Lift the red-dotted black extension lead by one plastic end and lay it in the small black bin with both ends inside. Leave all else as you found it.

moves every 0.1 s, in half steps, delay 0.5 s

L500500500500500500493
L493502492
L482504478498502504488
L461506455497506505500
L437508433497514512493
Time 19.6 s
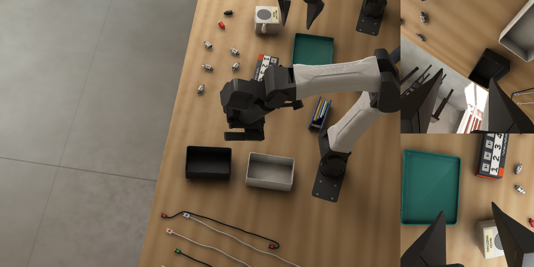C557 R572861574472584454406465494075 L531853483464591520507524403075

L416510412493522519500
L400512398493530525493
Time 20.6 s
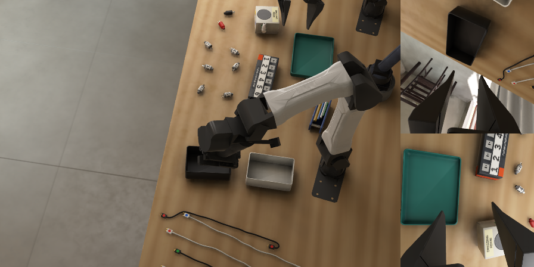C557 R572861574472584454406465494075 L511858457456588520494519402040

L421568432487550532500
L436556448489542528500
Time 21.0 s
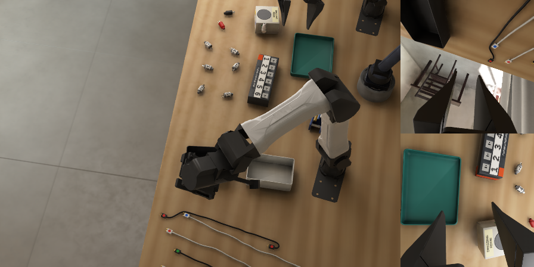C557 R572861574472584454406465494075 L497866440450583525473512404033

hold
hold
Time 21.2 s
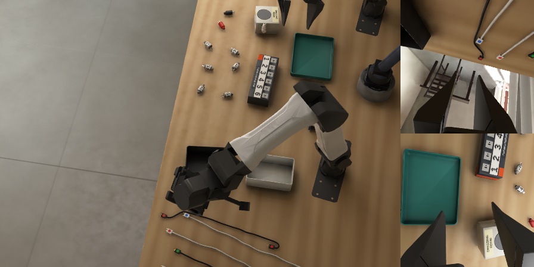C557 R572861574472584454406465494075 L492872434448581528463508408033

L488500501497506505500
L482506509497504507500
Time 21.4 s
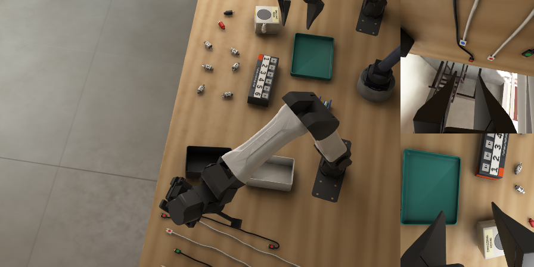C557 R572861574472584454406465494075 L488876431447579531455504411033

L471516519496502509500
L463532527
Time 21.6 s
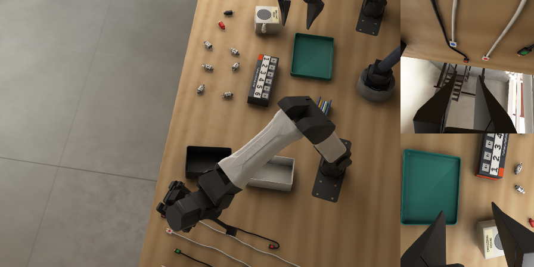C557 R572861574472584454406465494075 L487877430446578532452502412033

L456540528496500509500
L458542518496498505500
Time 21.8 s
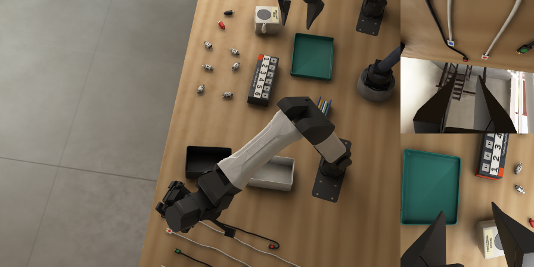C557 R572861574472584454406465494075 L487877430445577532451501413033

L468540507496498503500
L476532500498496499500
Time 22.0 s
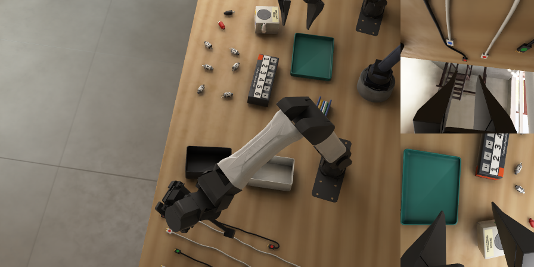C557 R572861574472584454406465494075 L486878431445577533449501414033

L486526496
hold
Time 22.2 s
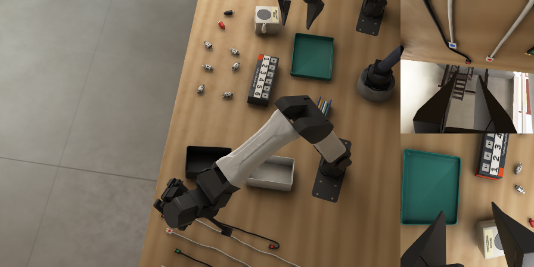C557 R572861574472584454406465494075 L483881434445576533448500414033

hold
L494510495
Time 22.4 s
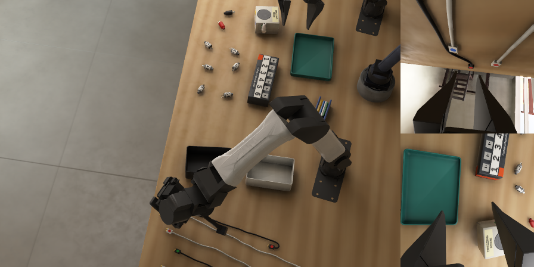C557 R572861574472584454406465494075 L481884436444576533448499415033

L494512495498498499467
hold
